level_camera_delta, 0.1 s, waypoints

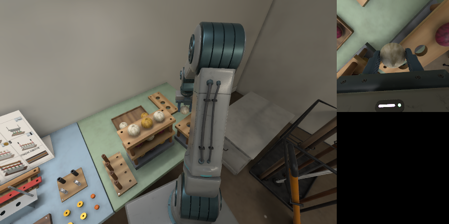R 92 582 563, -1 100 0, 100 1 2, 52. Base. Camera 771, 0 73 68, 100 0 0

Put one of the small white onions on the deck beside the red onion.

R565505483499498500490 B500500500
